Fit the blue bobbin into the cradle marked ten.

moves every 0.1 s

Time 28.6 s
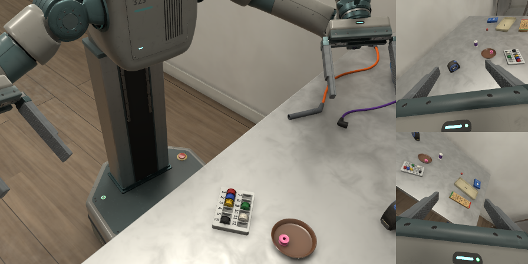C543 R437619352566555449463465414128e344649404 L590628417501551414401511506128e613649534

R500499501 L500499501
L499500500
L495503497
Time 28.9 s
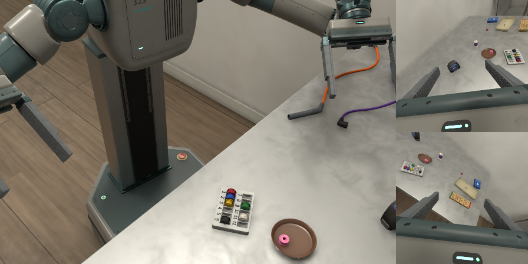C543 R437619352566555449463465414128e344649404 L591628417501551414401511506128e613649534

L488508492501501502500e498502490
L478514485502501503500e497503483
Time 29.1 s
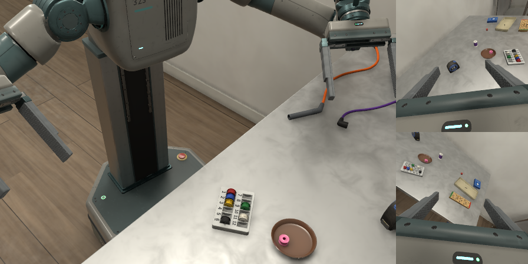C543 R437619352566555449463465414128e344648404 L589629416500552414401511506128e613649533

L467520478503502504500e496503475
L456527473504503504500e494504468
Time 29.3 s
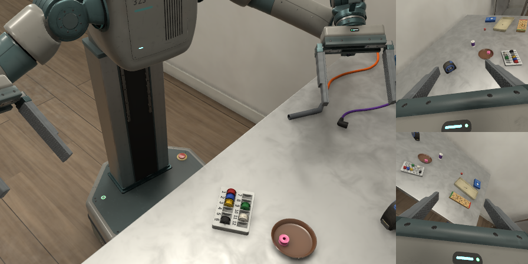C543 R437619352566555449463465414128e344648404 L585631412499553415401508507128e612650529

L446532469504503504500e492504462
L437536468505504504500e490503457
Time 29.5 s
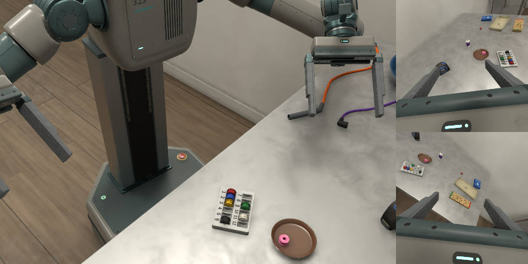C543 R437619352566555449463465414128e344648404 L577636407496555416401506509128e611650524

L430539469505504504500e488502454
L425540472505505504500e486501453
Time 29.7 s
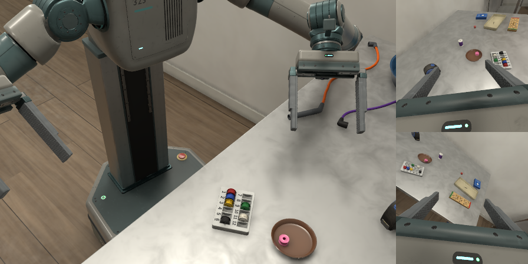C543 R437619352566555449463465414128e344648404 L566643402493557418401504511128e610651516

L422540476505505503500e485499453
L422538481505506502500e484497453
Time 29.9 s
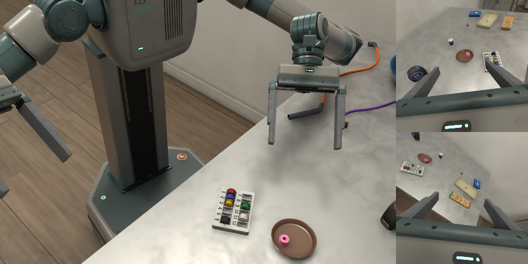C543 R437619352566555449463465414128e344648404 L554649397490559420401501513128e607651509

L426537486504506501500e483496456
L432534491504506500500e484496460
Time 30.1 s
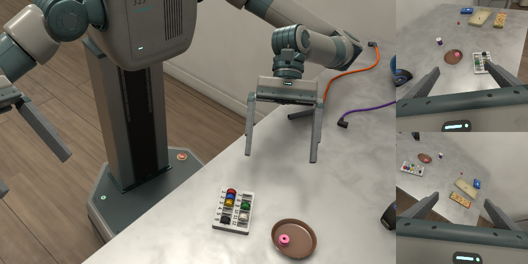C543 R437619352566555449463465414128e344648404 L541656394487561422401500517128e604650501

L440531495503505500500e485495465
L450526499503505500500e487495471
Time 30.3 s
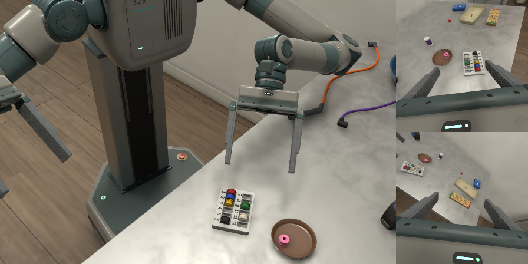C543 R437619352566555449463465414128e344648404 L531661393485563424402500519128e602650495

L461520501e490495478
L473513502501503500500e493497485
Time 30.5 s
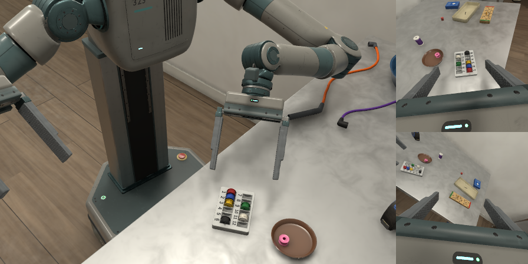C543 R437619352566555449463465414128e344648404 L524665393484564425402500521128e600649491

L485507502e496498492
hold
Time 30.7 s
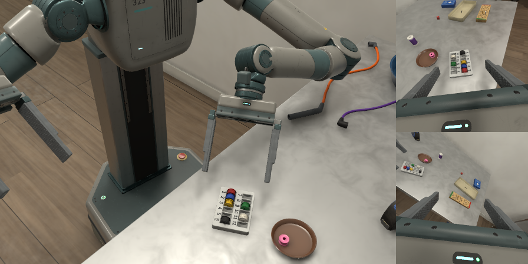C543 R437619352566555449463465414128e344648404 L521667393483564425403500523128e599649489

hold
hold
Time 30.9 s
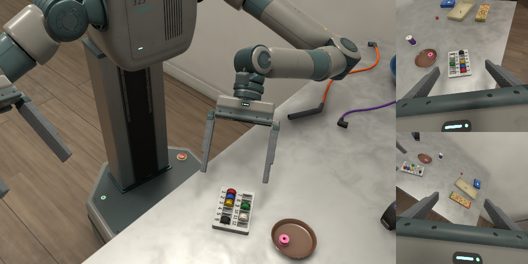C543 R437619352566555449463465414128e344648404 L520667393482564425403500523128e599648489

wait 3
L500498502
L500498503
hold
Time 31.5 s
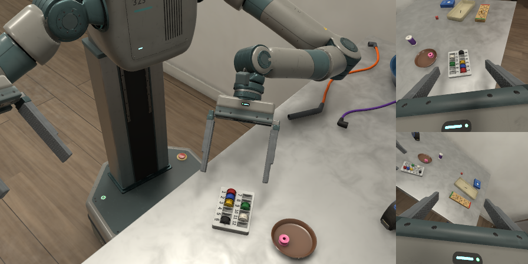C543 R437619352566555449463465414128e344648404 L520667393482564425403500523128e599648489

hold
hold
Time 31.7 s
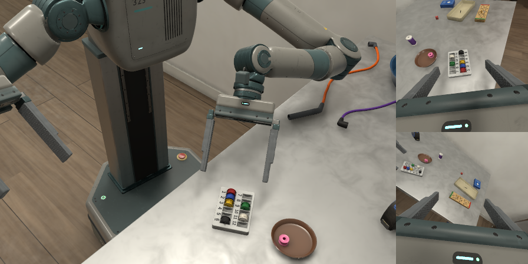C543 R437619352566555449463465414128e344648404 L520667393482564425403500523128e599648489

L500501499501500500460
L499504496501500500460
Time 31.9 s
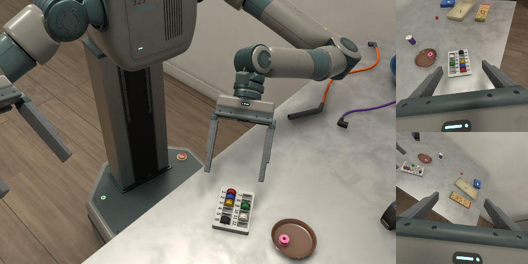C543 R437619352566555449463465414128e344648404 L520667393482565426403500523095e599648489

L498507492501500499460
L497509490501500499460
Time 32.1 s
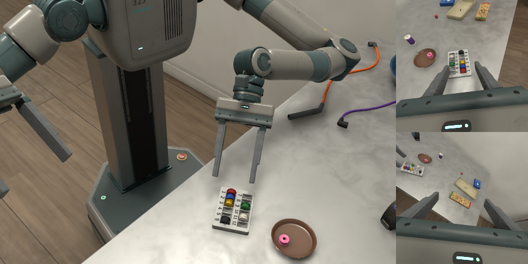C543 R437619352566555449463465414128e344648404 L520668391483565426403500523056e598649488

L497510489501500499460
L497511489502500500478
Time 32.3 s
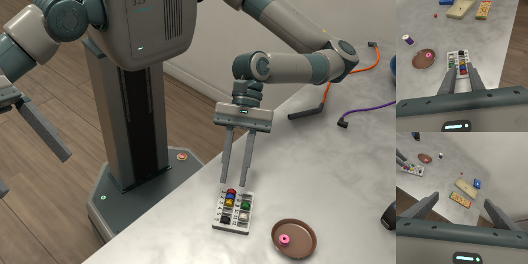C543 R437619352566555449463465414128e344648404 L519670389483566427403500523026e597649487

L498511490
L498512491
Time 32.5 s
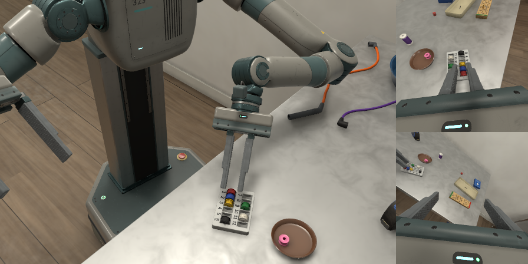C543 R437619352566555449463465414128e344648404 L519672387483567427403500523026e596650486

L498511493501500500500
L498509494
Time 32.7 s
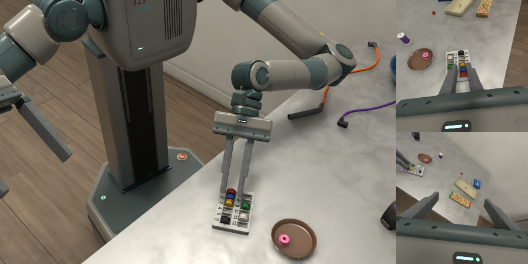C543 R437619352566555449463465414128e344648404 L519674386483567428403500523026e595651485

L499507496
hold
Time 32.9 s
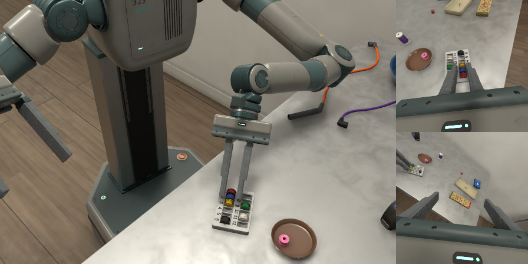C543 R437619352566555449463465414128e344648404 L518675385483567428403500523026e595651485

L500502499
hold
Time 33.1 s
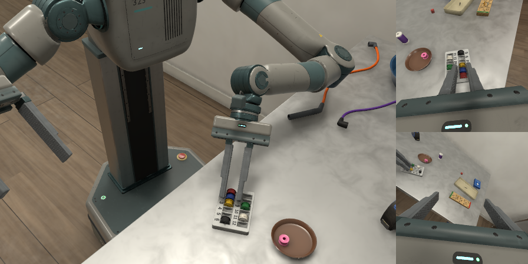C543 R437619352566555449463465414128e344648404 L518676385483567428403500523026e594652485

hold
hold
hold
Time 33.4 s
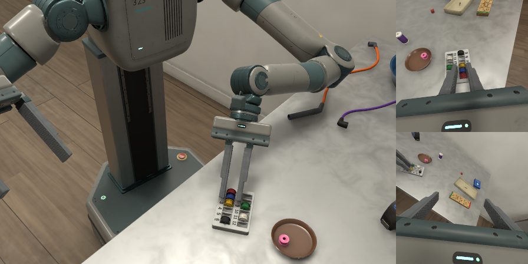C543 R437619352566555449463465414128e344648404 L518676385483567428403500523026e594652484

L500499502500500500496
hold
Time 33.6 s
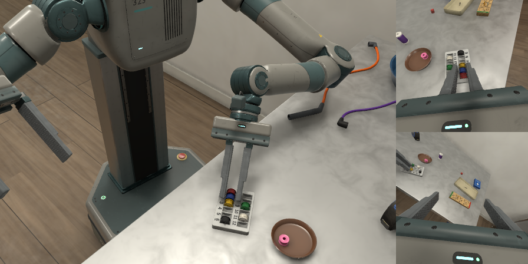C543 R437619352566555449463465414128e344648404 L518676385483567428403500523022e594652484

L499499502500500500496
L500499501499500500496
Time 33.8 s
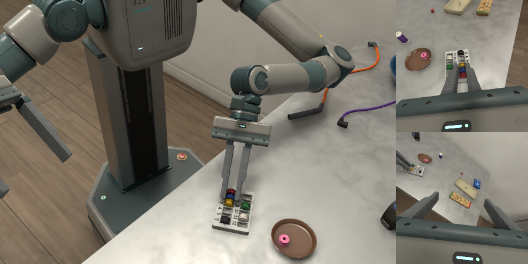C543 R437619352566555449463465414128e344648404 L518676385483567428403500523019e594652484

L500499501499500500496
hold
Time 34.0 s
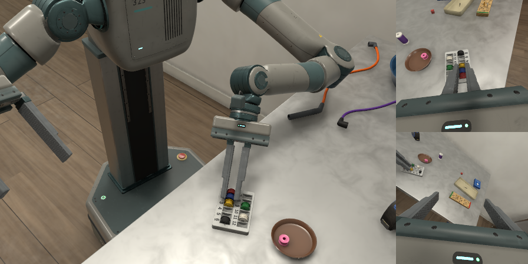C543 R437619352566555449463465414128e344648404 L518676385483567428403500523018e594652485

L500500501500500500496
hold
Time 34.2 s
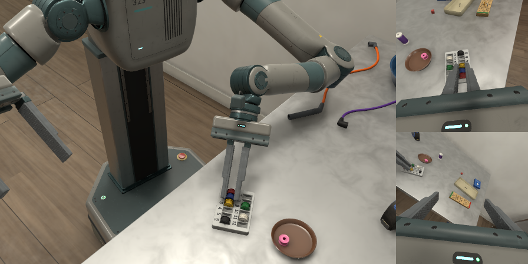C543 R437619352566555449463465414128e344648404 L518676385483567428403500523017e594652485

hold
hold
L500496501
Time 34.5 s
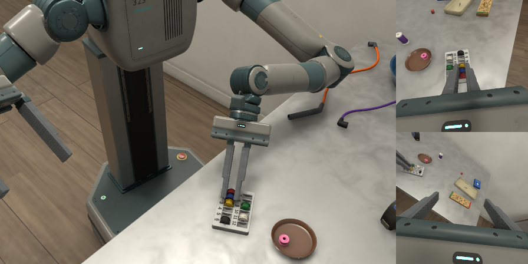C543 R437619352566555449463465414128e344648404 L518676385483567428403500523017e594652485

L500491502
L500484501
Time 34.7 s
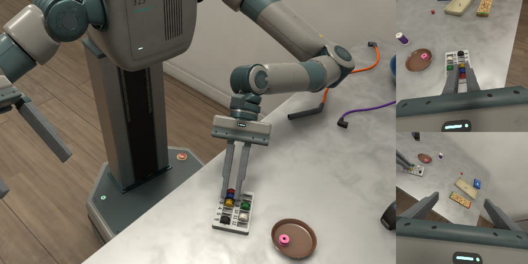C543 R437619352566555449463465414128e344648404 L518675385483567428403500523017e594652484

L501480501
L503481497502500499500e502480489
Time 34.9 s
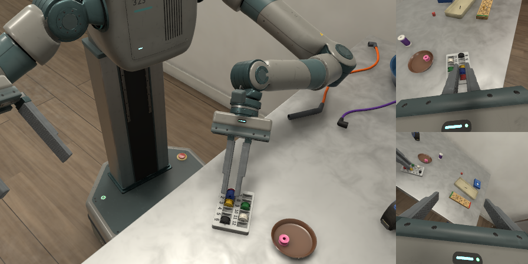C543 R437619352566555449463465414128e344648404 L518672385483567428403500523017e594650483

L506483493505500499500
L511488485509500498500
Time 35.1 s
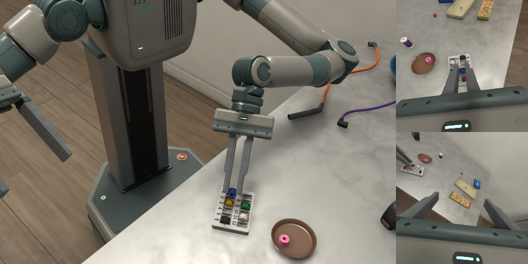C543 R437619352566555449463465414128e344648404 L519669383483569430403500523017e595647482

L515493480512500497500
R500499502 L516499478513500497500
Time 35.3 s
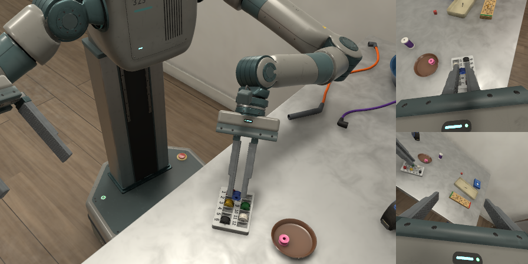C543 R437619352566555449463465414128e344648404 L521668381484573433403500523017e594642478

L515503480512500497500
L510506486510500498500
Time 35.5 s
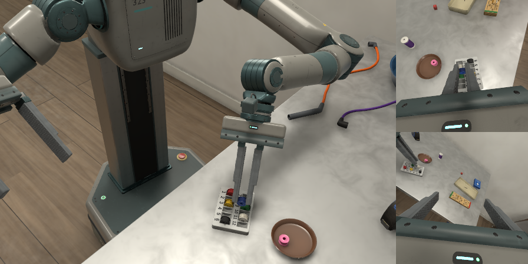C543 R437619352566555449463465414128e344648404 L524669376486579440403500523017e593638475

L507506492508500498500
L503505498
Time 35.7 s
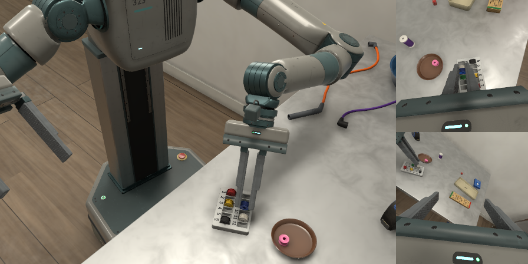C543 R437619352566555449463465414128e344648404 L525670375486582444403500523017e592636472

hold
L501500501
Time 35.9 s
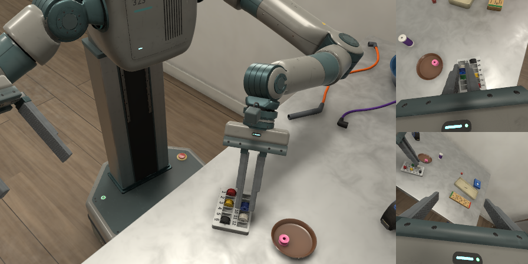C543 R437619352566555449463465414128e344648404 L525671375487582445403500523017e591636472

hold
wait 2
L500500501501499499500
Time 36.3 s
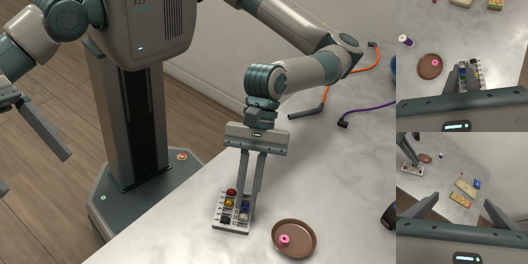C543 R437619352566555449463465414128e344648404 L525671374487582445403500523017e591636471

L500503501504499499500
L500505501505499498500
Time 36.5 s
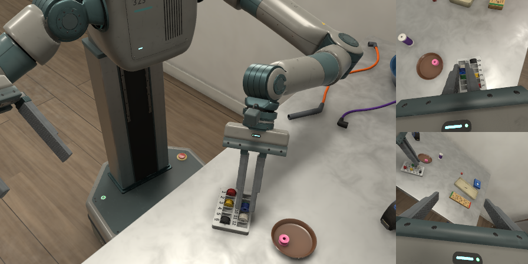C543 R437619352566555449463465414128e344648404 L525672374488584446403500522017e591635471

L500506501
L500507501
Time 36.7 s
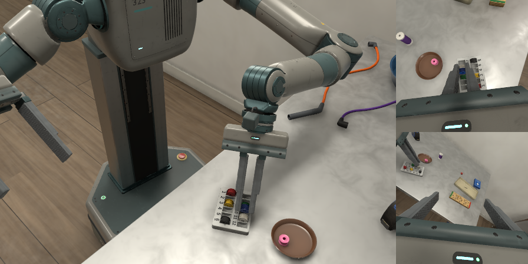C543 R437619352566555449463465414128e344648404 L525673374489585448403501522017e590635469

L501507501
L501505501
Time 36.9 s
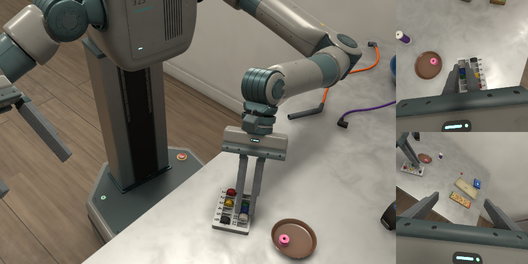C543 R437619352566555449463465414128e344648404 L525674374489585449403501522017e590635469

L500503500
L500501499498500501500
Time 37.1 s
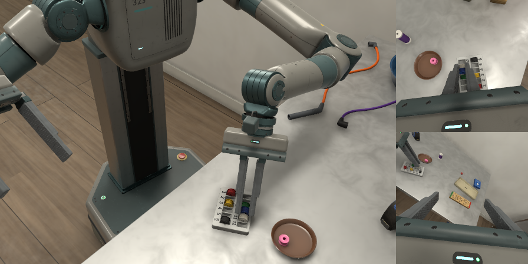C543 R437619352566555449463465414128e344648404 L525675374489585449402501522017e590636470

L499500500494500502500
L500499501490500502500
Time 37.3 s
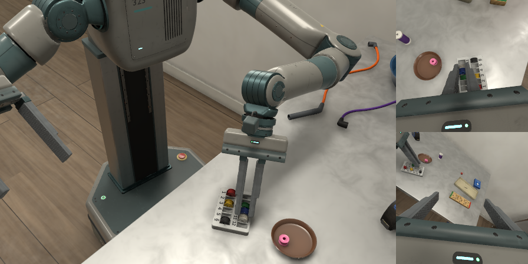C543 R437619352566555449463465414128e344648404 L525675374488583446402500522017e590636470

L500500503487500503500
L500501503486500503500
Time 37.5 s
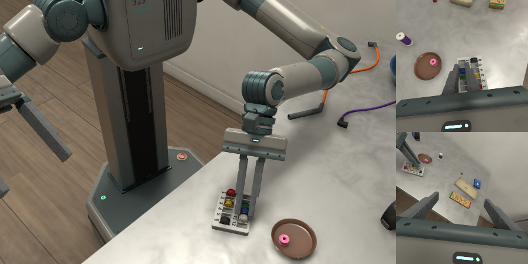C543 R437619352566555449463465414128e344648404 L525675374487580442402501522017e591639473

L501502503487500503500
L500503503489500503500
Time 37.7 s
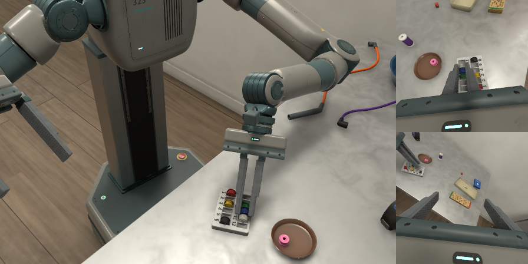C543 R437619352566555449463465414128e344648404 L525675374486575436402501522017e593643477

hold
hold
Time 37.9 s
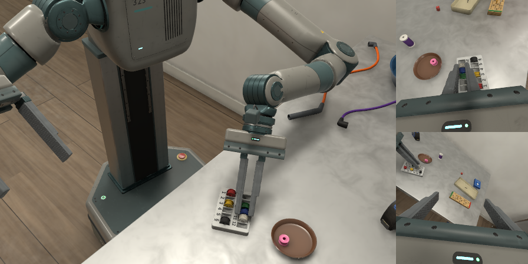C543 R437619352566555449463465414128e344648404 L525676374485571432402500522017e594646479

hold
hold
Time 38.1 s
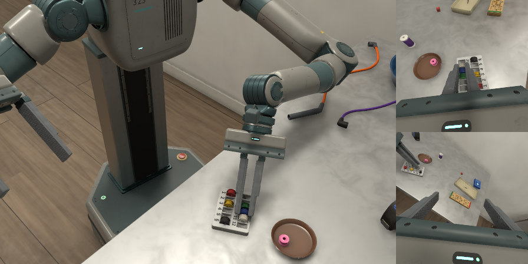C543 R437619352566555449463465414128e344648404 L525676374485571431402500522017e594647480

L501499501500500500510
L501499501500500500509
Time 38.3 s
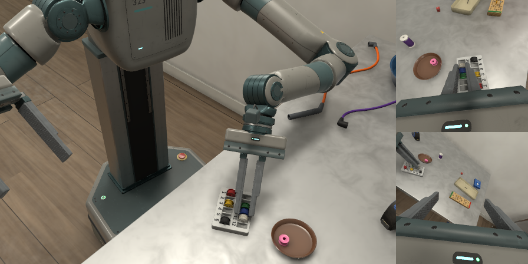C543 R437619352566555449463465414128e344648404 L525676374485571431402500522027e594647480

hold
L500499502
L500499502
